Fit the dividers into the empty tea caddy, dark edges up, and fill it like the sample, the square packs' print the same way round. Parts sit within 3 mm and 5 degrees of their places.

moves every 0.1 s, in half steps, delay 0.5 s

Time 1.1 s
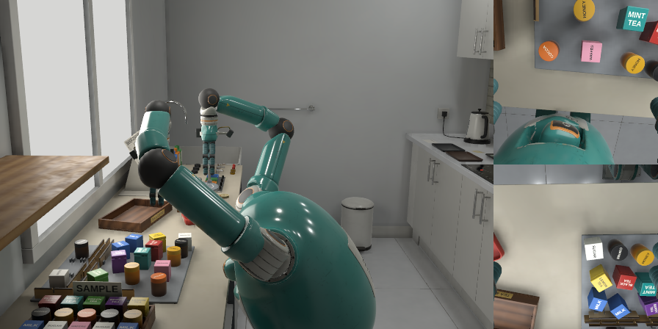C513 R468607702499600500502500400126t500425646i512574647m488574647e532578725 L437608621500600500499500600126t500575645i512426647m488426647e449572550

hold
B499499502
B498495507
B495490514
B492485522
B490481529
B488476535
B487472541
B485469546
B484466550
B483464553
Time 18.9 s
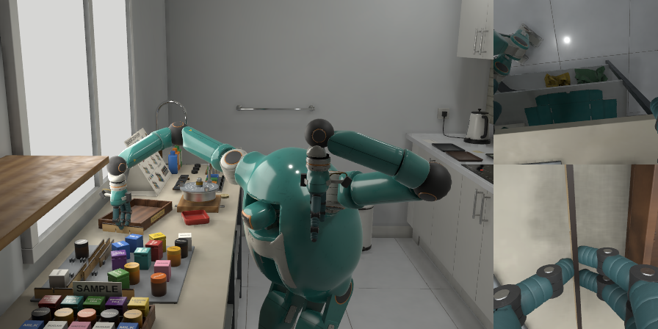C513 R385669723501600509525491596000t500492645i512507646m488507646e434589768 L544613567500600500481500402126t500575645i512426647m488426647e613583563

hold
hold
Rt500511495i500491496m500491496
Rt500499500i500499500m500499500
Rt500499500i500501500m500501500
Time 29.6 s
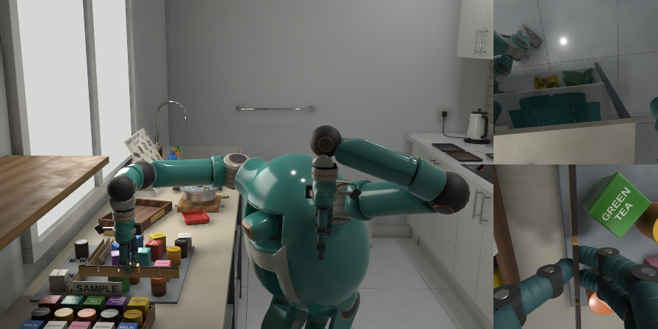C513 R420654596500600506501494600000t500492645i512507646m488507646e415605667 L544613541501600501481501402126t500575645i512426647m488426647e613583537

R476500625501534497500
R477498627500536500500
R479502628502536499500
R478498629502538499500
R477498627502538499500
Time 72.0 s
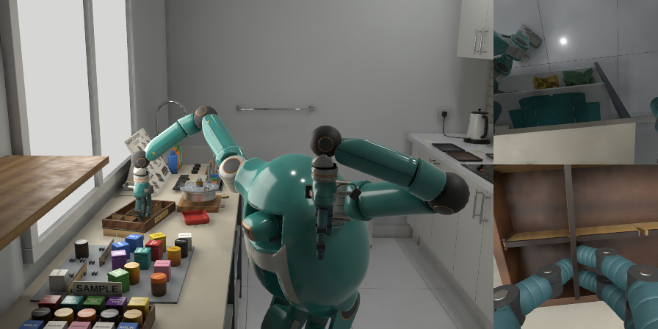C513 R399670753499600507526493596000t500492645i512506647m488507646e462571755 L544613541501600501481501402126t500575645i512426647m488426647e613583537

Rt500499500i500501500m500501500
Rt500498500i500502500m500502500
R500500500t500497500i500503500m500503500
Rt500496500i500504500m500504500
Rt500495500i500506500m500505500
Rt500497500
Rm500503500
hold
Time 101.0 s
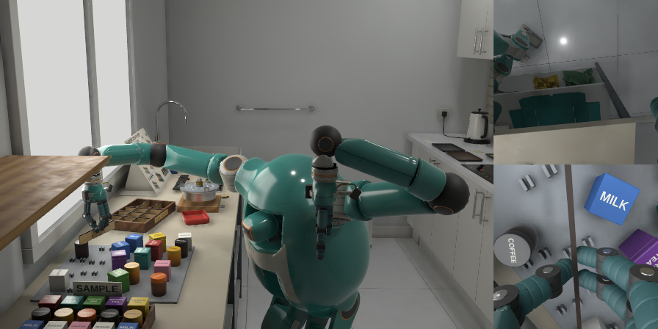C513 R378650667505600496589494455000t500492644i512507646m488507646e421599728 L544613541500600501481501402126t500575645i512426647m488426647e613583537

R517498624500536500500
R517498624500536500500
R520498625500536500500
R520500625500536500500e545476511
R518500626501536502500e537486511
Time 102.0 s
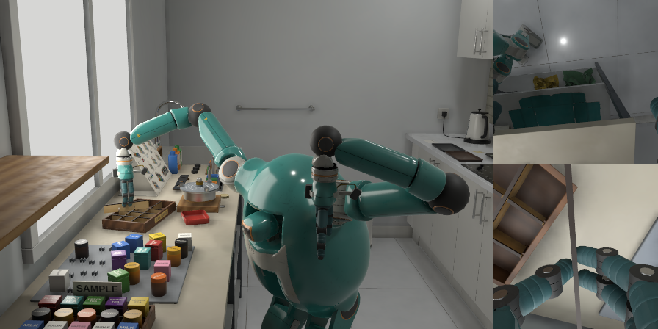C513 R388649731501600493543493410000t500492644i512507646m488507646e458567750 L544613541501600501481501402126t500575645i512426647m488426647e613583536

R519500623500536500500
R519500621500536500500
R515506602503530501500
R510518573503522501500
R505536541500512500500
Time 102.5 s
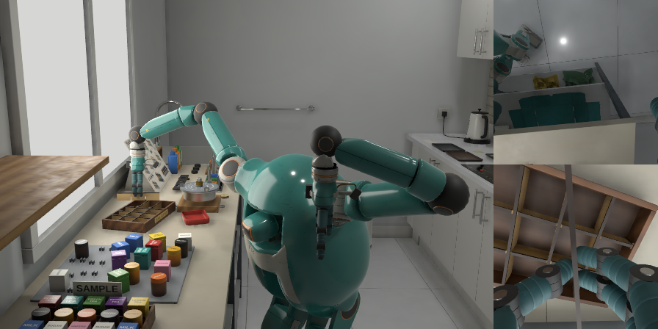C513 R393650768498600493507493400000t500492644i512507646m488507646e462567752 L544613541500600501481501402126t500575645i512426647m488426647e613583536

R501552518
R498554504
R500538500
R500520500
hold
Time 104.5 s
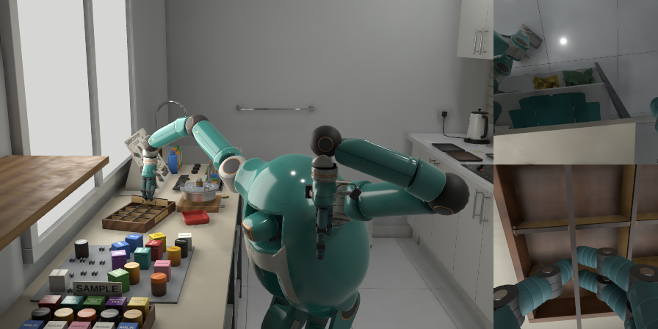C513 R398664799495600498474496403000t500492644i512507646m488507646e454579755 L544613541501600501481501402126t500575645i512426647m488426647e613583536

R498520501499500498500
R498522501
R500522500
R500518500
R500512500
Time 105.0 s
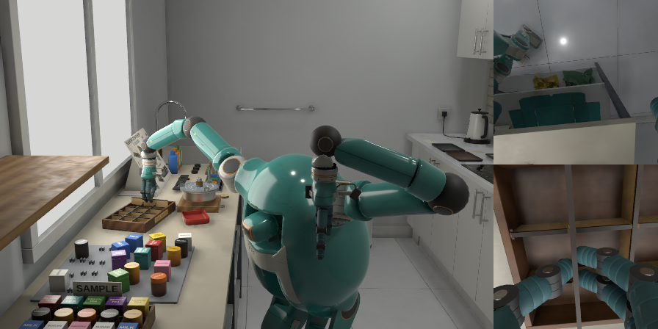C513 R398666799498600497474496403000t500492644i512507646m488507646e452581754 L544613541501600501481501402126t500575645i512426647m488426647e613583536

R498506501
R500502500
hold
hold
Rt500515492i500488494m500488494
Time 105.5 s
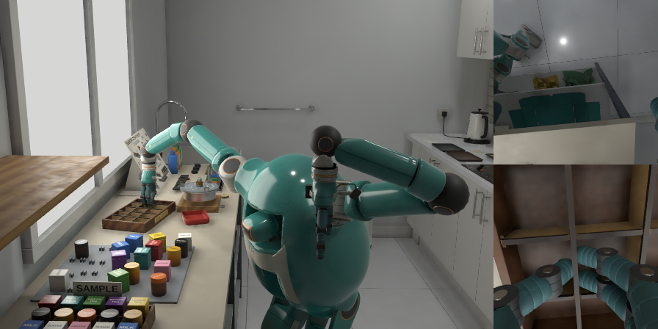C513 R398671799499600496474496403000t500492644i512507646m488507646e449584753 L544613541501600501481501402126t500575645i512426647m488426647e613583536

Rt500505498i500496498m500496498
Rt500499500i500501500m500501500
Rt500498500i500502500m500502500
Rt500497500i500503500m500503500
Rt500496500i500504500m500504500
hold
Rt500498500i500504500m500504500
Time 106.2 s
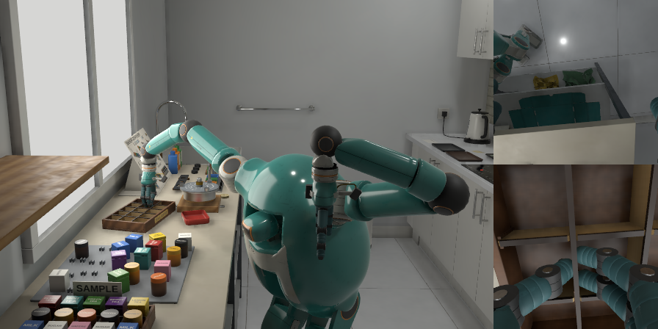C513 R398672799499600496474496403000t500491644i512507646m488507646e448584753 L544613541501600501481501402126t500575645i512426647m488426647e613583536

Rt500499500
Rt500499500
Rt500499501
Rt500499501
Ri500501501
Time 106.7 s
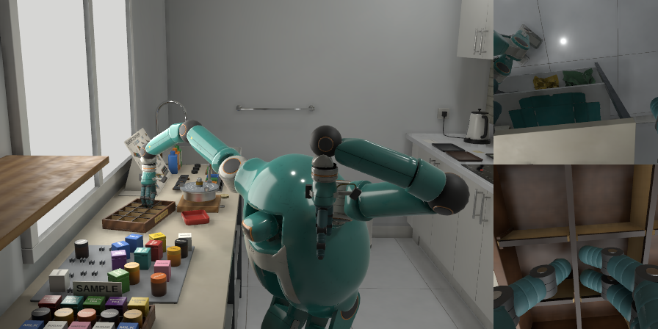C513 R398672799499600496474496403008t500486645i512511646m488512646e448584753 L544613541501600501481501402126t500575645i512426647m488426647e613583536

R500496500t500495500i500505500m500505500
R500484500t500487500i500513501m500513501
R500468500t500479500i500521500m500521501
R500442500t500482500i500518500m500518500
R501422497
R503428489500498500500
R502448471500494500500i500502500
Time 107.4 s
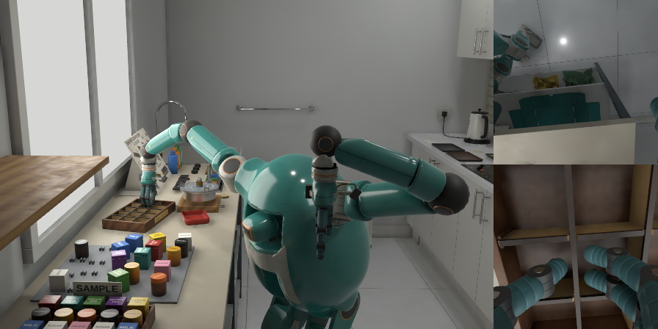C513 R398671799499600496474496403016t500483646i512516646m488516646e448584753 L544613541501600501481501402126t500575645i512426647m488426647e613583536

R498474437499486498500e538462498
R496490401502480499500e542456496
R495498380502476499500e537456492
R497500372502472499500e528462488
R498502369500472500500e518470487
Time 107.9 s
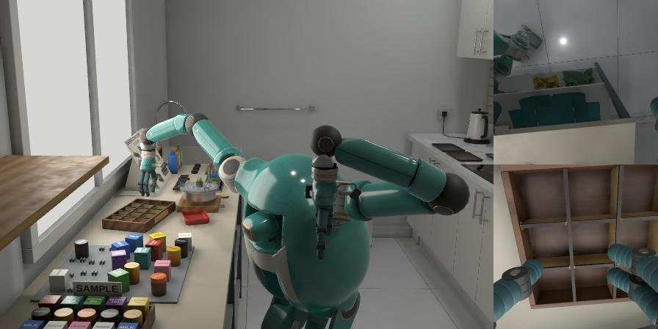C513 R398656797499600497475496403056t500463646i512536647m488536646e454578754 L544613541501600501481501402126t500575645i512426647m488426647e613583536

R497504368499472498500e509480488
R496502370499472498500e500486488
R496500370500472500500e492492491
R498500369500474500500e485498490
R498500369500474500500e474506492
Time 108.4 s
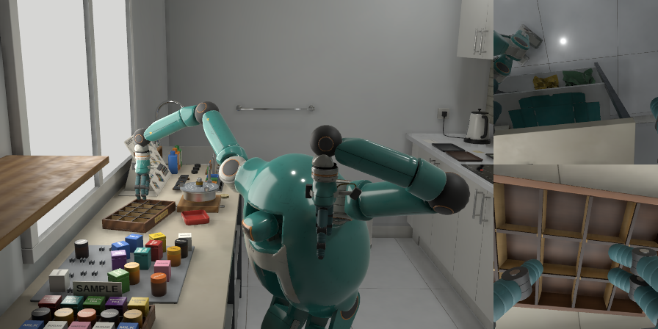C513 R397653772499600498493498400056t500462646i512536647m488536646e463567752 L544613541500600501481501402126t500575645i512426647m488426647e613583537

R498502369500472500500e464516493
R496502370500472500500
R496502370500474500500
R496502370500474500500
R497502372500472500500
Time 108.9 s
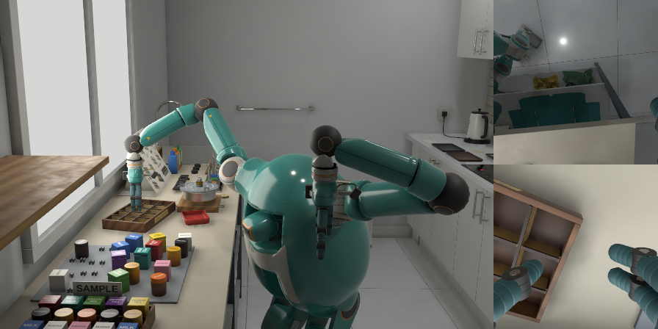C513 R396653733500600499521499402057t500462646i512536647m488536646e463563749 L544613541501600501481501402126t500575645i512426647m488426647e613583536

R496502373500472500500
R496502377500474500500
R496506386500478500500e414608455
R498512420500484500500
R500516452500490500500
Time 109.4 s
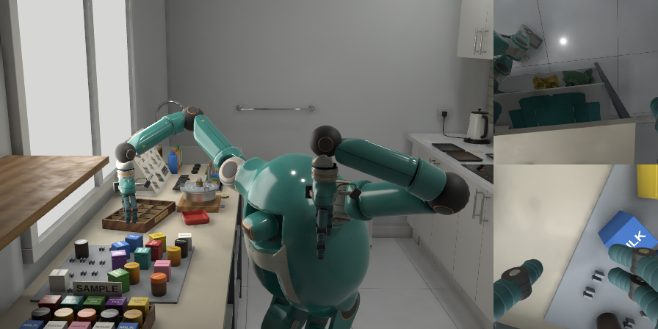C513 R396653701500600500543500410057t500462646i512536647m488536646e450571747 L544613541501600501481501402126t500575645i512426647m488426647e613583537

R499510482
R500504496
hold
hold
R501512502500498500500
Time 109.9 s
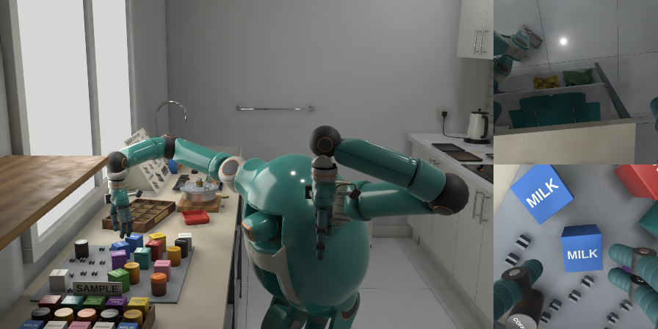C513 R395655671500600501562501422057t500462646i512536647m488536646e428596738 L544613541501600501481501402126t500575645i512426647m488426647e613583536

R501524502
R503528501499498498500
R502528499
R500530500
R500530500
R500524500
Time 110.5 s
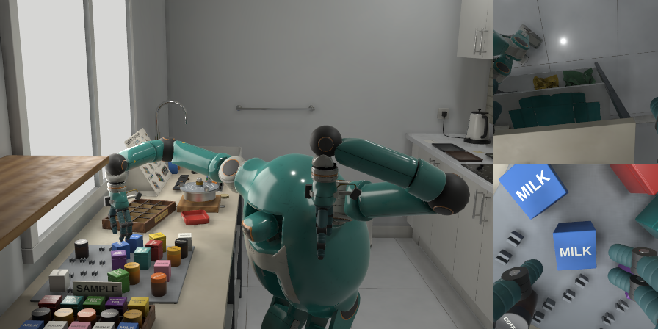C513 R395657669499600500564501423057t500462646i512536647m488536646e427598736 L544613541501600501481501402126t500575645i512426647m488426647e613583536

R500516500
hold
hold
hold
Rt500505500i500495500m500495500
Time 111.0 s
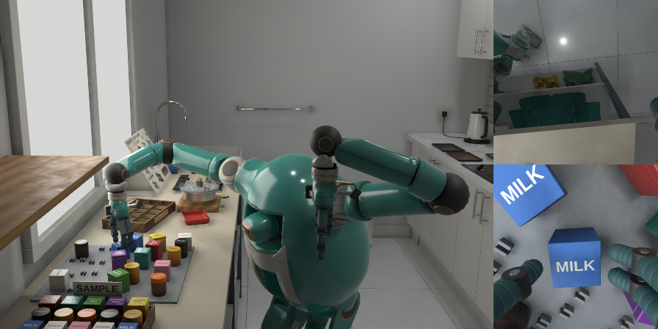C513 R395665669500600500564500423057t500462646i512536647m488536646e426600737 L544613541501600501481501402126t500575645i512426647m488426647e613583536

hold
Rt500505500i500495500
Rt500505500i500495500m500495500
Rt500505500i500495500m500495500
Rt500505500i500495500m500495500
Rt500501500i500499500m500499500
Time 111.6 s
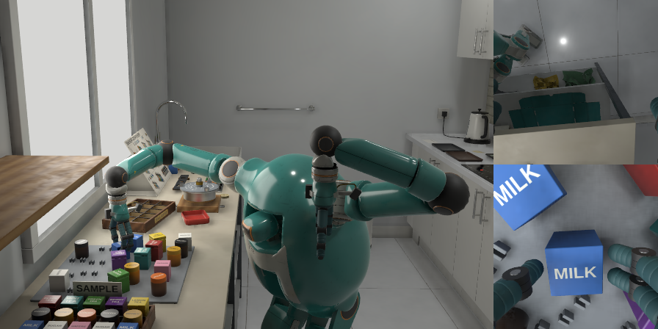C513 R395667669500600500564500423053t500464646i512534647m488534646e426601737 L544613541501600501481501402126t500575645i512426647m488426647e613583536

Rt500504499i500498499m500498500
Rt500507498i500495499m500496499
Rt500510497i500493498m500494498
R500494500
R500480500t500509498i500492499m500493499
R500456500
R500432500
R501420502500498500500i500493498
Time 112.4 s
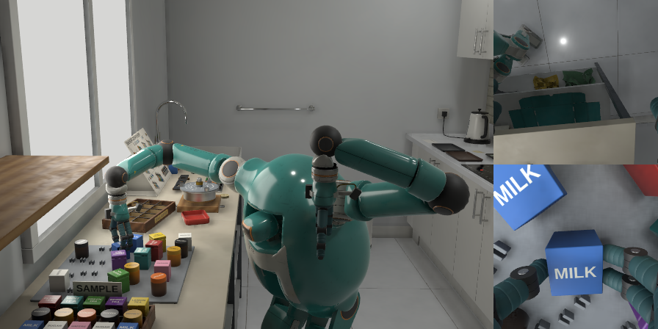C513 R395667669500600500564500423042t500470646i512529647m488529647e426601737 L544613541501600501481501402126t500575645i512426647m488426647e613583536

R501420502500496500500
R501440518500484500500
R501468546500462500500
R504488574500440500500
R505496592500424500500
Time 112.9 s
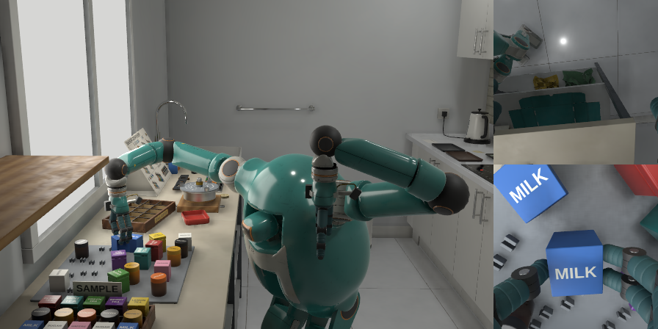C513 R395660669500600500564500423040t500471645i512528647m488528646e427598737 L544613541501600501481501402126t500575645i512426647m488426647e613583536

R504498599500414500500
R505500601500412500500e580424525
R504498602500412500500e571448523
R504498606500410500500e564472527
R505500608500410500500e559482526
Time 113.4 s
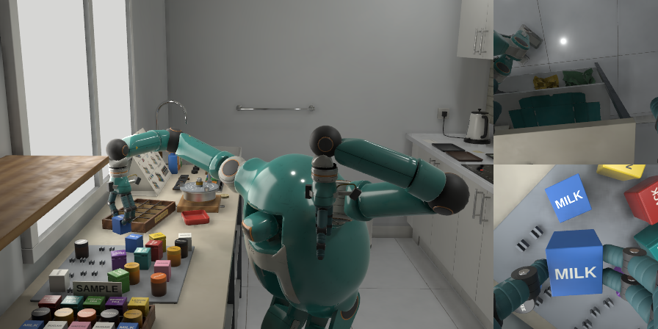C513 R395645678500600500582500442040t500471645i512528646m488528647e434588742 L544613541501600501481501402126t500575645i512426647m488426647e613583536

R505498608500408500500e556486521
R505498608501408502500e549490517
R504500606501410502500
R503498609501408502500
R504504599502418499500
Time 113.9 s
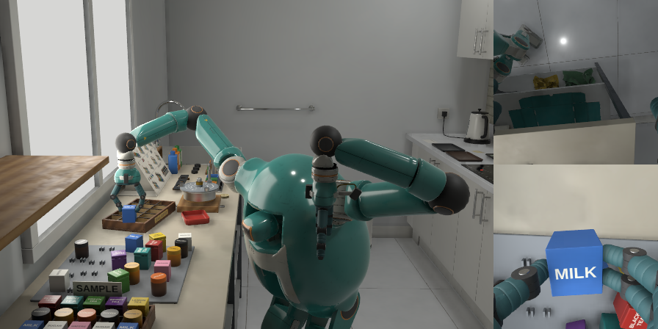C513 R396645706500600500598500518040t500471645i512528646m488528647e454570750 L544613541501600501481501402126t500575645i512426647m488426647e613583536

R504514574502438499500
R502530543500460500500
R499548519501480502500
R499552505
R500538500
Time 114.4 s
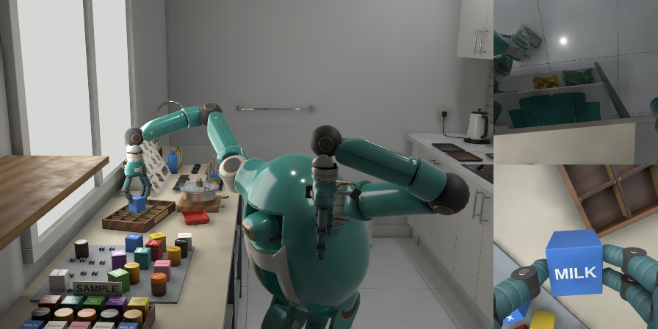C513 R397645735499600500554501584040t500471645i512528646m488528647e467568755 L544613541500600501481501402126t500575645i512426647m488426647e613583536

R500518500
R502506499
R501502497
R499500498
hold
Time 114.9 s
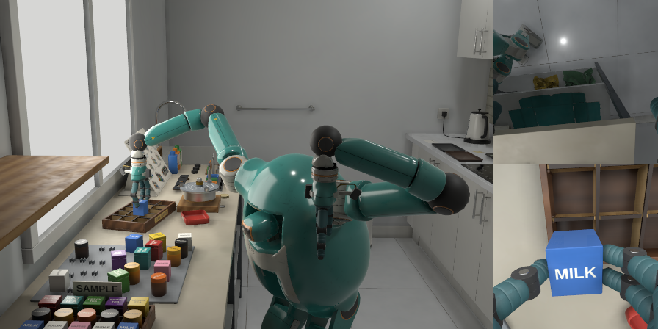C513 R398654746499600500524500597040t500471645i512528646m488528647e468570757 L544613541501600501481501402126t500575645i512426647m488426647e613583536

hold
R500506500500502500500
R499516498
R499530498
R500538500e485514502
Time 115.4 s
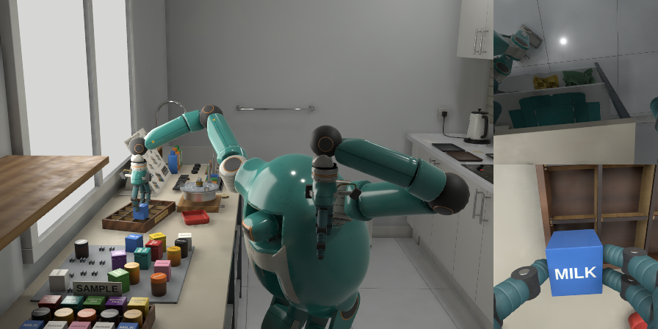C513 R398657746499600500524500597040t500471645i512528646m488528647e467570756 L544613541501600501481501402126t500575645i512426647m488426647e613583536

R500534500
R500526500
R501518502
R500512500
hold
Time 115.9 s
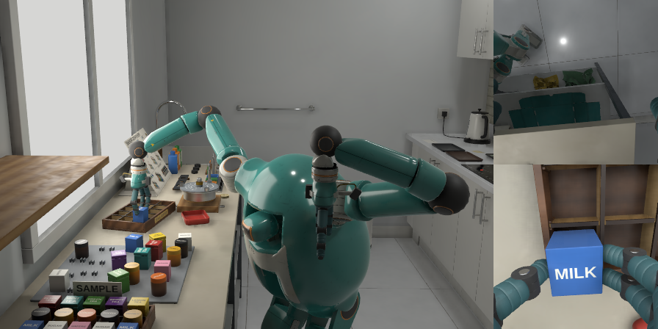C513 R398662745499600500525500597040t500471645i512528646m488528647e466571756 L544613541501600501481501402126t500575645i512426647m488426647e613583536

hold
hold
Rt500504499i500497499m500496499
Rt500501500i500499500m500499500
Rt500498500i500501500m500502500
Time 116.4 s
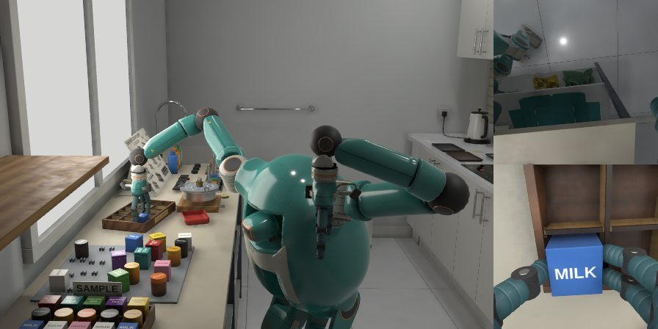C513 R398667745499600500525500597040t500471645i512528646m488528647e463573756 L544613541501600501481501402126t500575645i512426647m488426647e613583536

Rt500497500i500503500m500503500
Rt500497500i500504500m500504500
hold
hold
Rt500499500
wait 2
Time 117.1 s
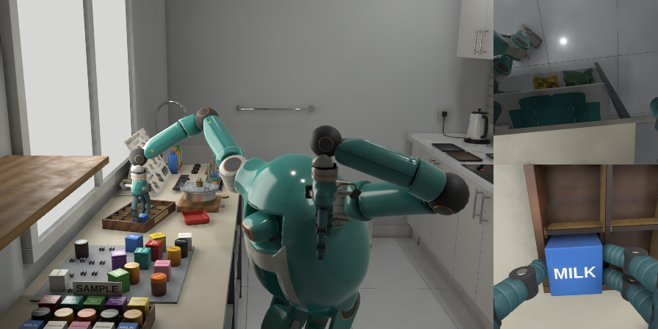C513 R398667745499600500525500597043t500469646i512529647m488529647e463573756 L544613541501600501481501402126t500575645i512426647m488426647e613583536

R500486500t500496500i500504500m500504500
R500470500
R500448500
R502436499499496498500
R503450501499478498500
R500474500500458500500
R498492501500432500500e503512510
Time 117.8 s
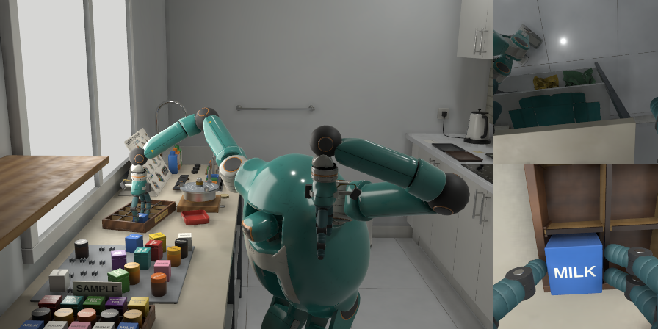C513 R398666745499600500525500597050t500466646i512533646m488533647e464573756 L544613541501600501481501402126t500575645i512426647m488426647e613583536

R500498500499412498500e502518511
R500500500499404498500
R501500502502402499500
R501500502500400500500
R500502500500400500500e501516509
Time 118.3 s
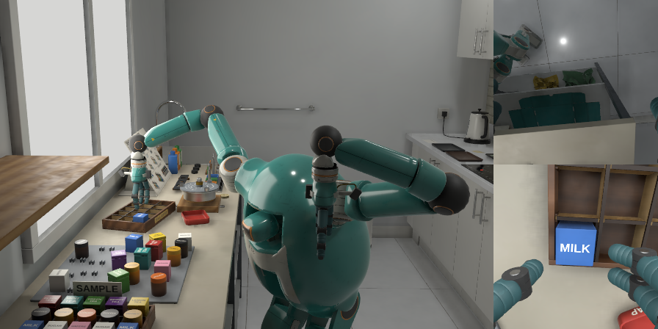C513 R398654745499600500509500600056t500463646i512536646m488536647e468571757 L544613541501600501481501402126t500575645i512426647m488426647e613583536

R498502501500406500500
R498506501500414500500
R500510500500438500500
R500514500500464500500
R500510500
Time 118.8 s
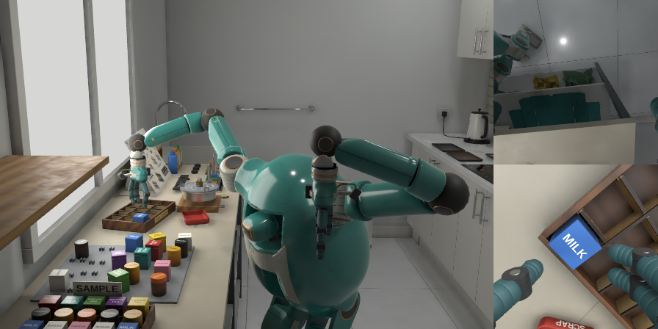C513 R398654745500600500430500572056t500463646i512536646m488536647e468574759 L544613541501600501481501402126t500575645i512426647m488426647e613583536

R500504500500496500500
hold
hold
B500500501
B499500511
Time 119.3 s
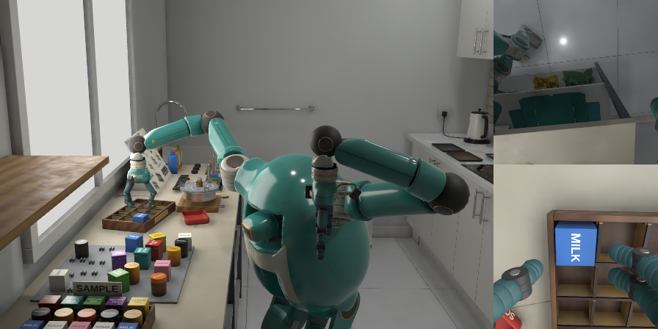C513 R398655745500600500401500517056t500463646i512536646m488536647e468577760 L544613541501600501481501402126t500575645i512426647m488426647e613583536

B498501529
B497502545
B497502552
B497502548
B498501534
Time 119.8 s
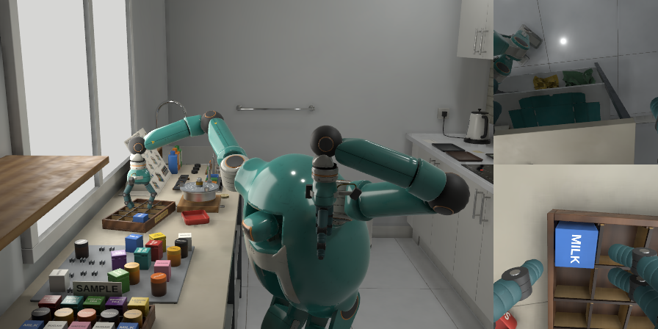C513 R397656745500600500401500513056t500463646i512536646m488536647e468577760 L544613541501600501481501402126t500575645i512426647m488426647e613583537

B499501514
hold
hold
hold
hold
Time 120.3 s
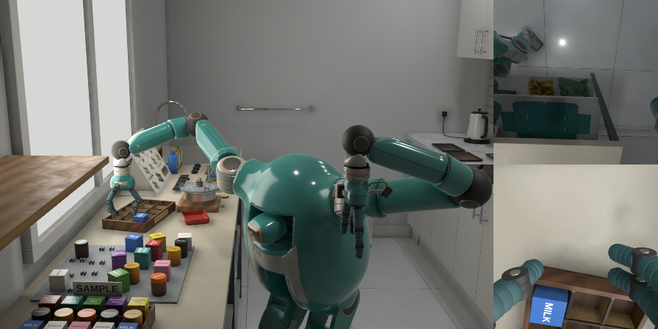C513 R386656721500600500400500497056t500463646i512536646m488536647e454577748 L564613543500600501498501400126t500575645i512426647m488426647e631583549

R499500498
R498496489
R494494474
R486496441
R479498408
R474500388
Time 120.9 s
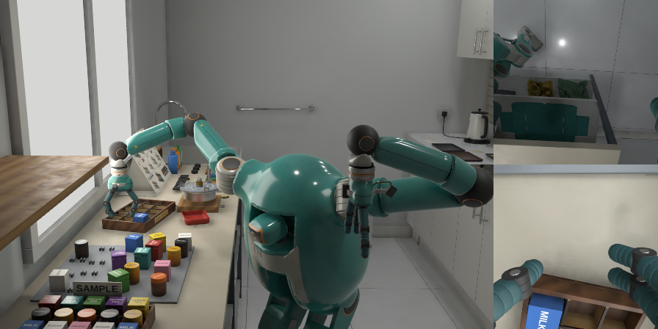C513 R386656720500600500400500496056t500463646i512536646m488536647e452577746 L565613543500600501498501400126t500575645i512426647m488426647e634583551

R473502382
R473502377
R474500379
R471500378
R473502377
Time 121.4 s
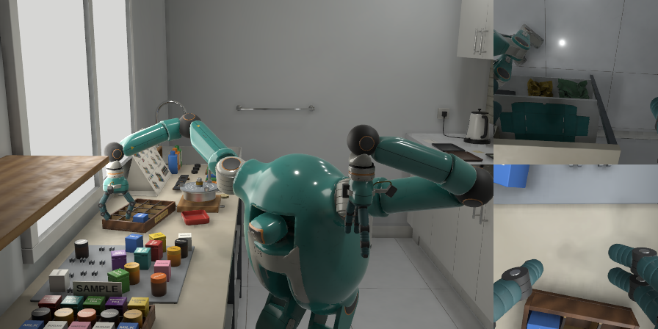C513 R383655707500600500400500496056t500463646i512536646m488536647e446577742 L565613543500600501499501400126t500575645i512426647m488426647e634583551

R474502379499500498500
R472502380e444530412
R473502377
R473500377
R474502379
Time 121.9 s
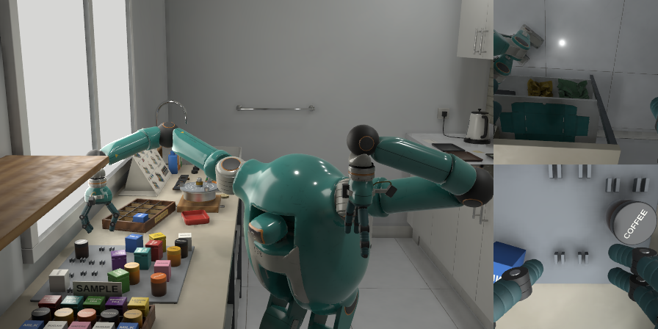C513 R377655678500600500400500496056t500463646i512536646m488536647e427584728 L565613543500600501499501400126t500575645i512426647m488426647e634583551

R473502382
R475502385
R478502395
R486502427500500500500
R491502461
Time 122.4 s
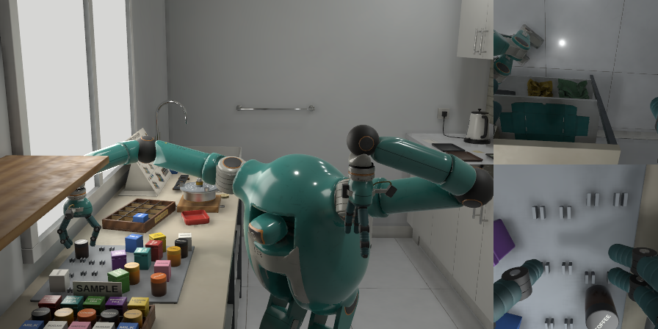C513 R369655642500600500400501496056t500463646i512536646m488536647e412593702 L565613543500600501499501400126t500575645i512426647m488426647e634583551

R495500487498500501500
hold
hold
hold
R500512500
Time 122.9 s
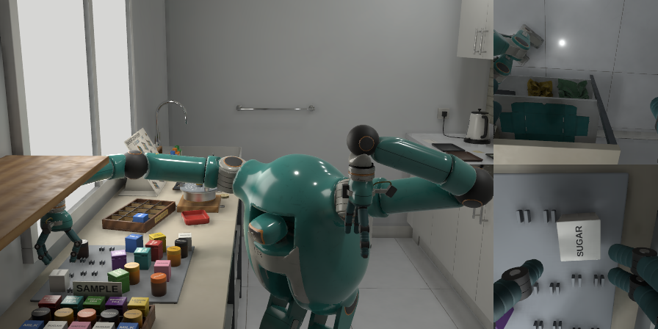C513 R363655615500600501400500495056t500463646i512536646m488536647e408599673 L565613543500600501499501400126t500575645i512426647m488426647e634583551

R498524501
R498530501
R499528498
R500530500
R500532500
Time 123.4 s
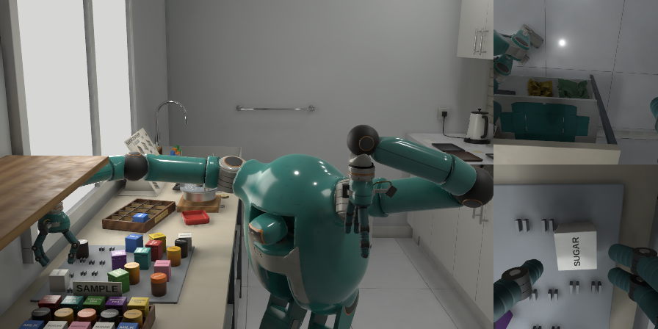C513 R362655612500600500400500495056t500463646i512536646m488536647e409599671 L565613543500600501499501400126t500575645i512426647m488426647e634583551

R500524500
R500514500
R500506500
hold
hold
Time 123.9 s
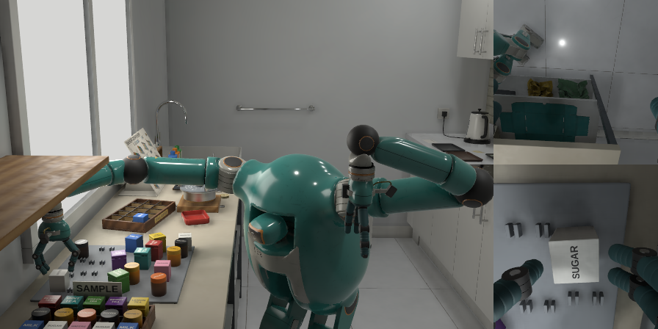C513 R362662612500600500400500495056t500463646i512536646m488536647e408602671 L565613543500600501499501400126t500575645i512426647m488426647e634583551

Rt500504500i500496500m500496500
Rt500505500i500495500m500495500
Rt500505500m500495500
Rt500505500i500495500m500495500
Rt500505500i500495500m500495500
Rt500505500i500495500m500495500
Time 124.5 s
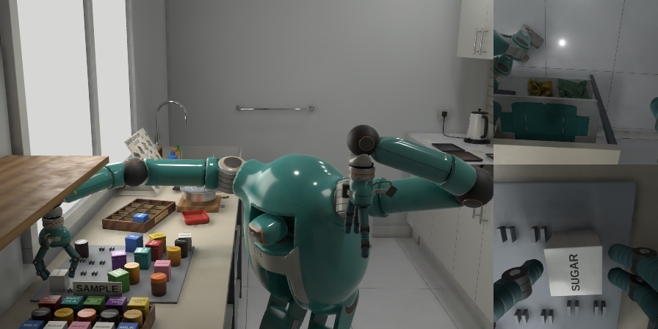C513 R362666612500600500400500495056t500463646i512536646m488536647e408604671 L565613543500600501499501400126t500575645i512426647m488426647e634583551

Rt500501500i500495500m500499500
Rt500503499i500498499m500498499
Rt500507498i500496499m500496499
Rt500510497i500495498m500493498
R500498500i500494499
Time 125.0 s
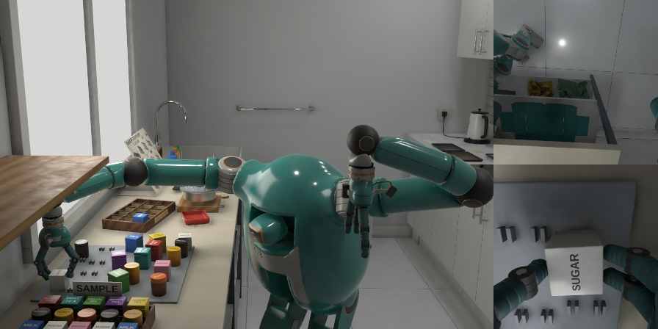C513 R362666612500600500400500495044t500469646i512530647m488530647e408604671 L565613543500600501499501400126t500575645i512426647m488426647e634583551

R500486500t500509498i500493499
R500468500m500493499
R500450500
R503444505500504500500
R508458521502522499500
R512480544502544499500e500478551
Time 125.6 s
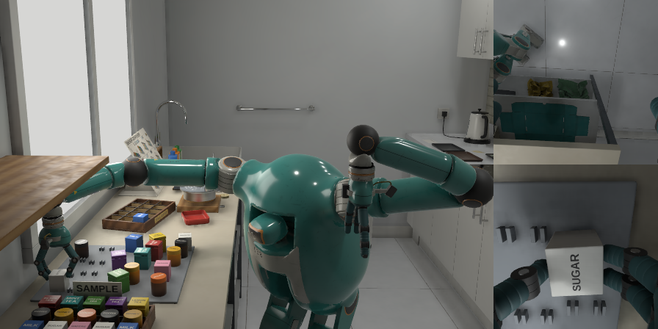C513 R362666612500600500400500495040t500471645i512529646m488529646e408604671 L565613543500600501499501400126t500575645i512426647m488426647e634583551

R521490571502570499500e504472586
R527490593500590500500e509474611
R533490604502600499500e518474614
R533490604502602499500
R533490604503604501500
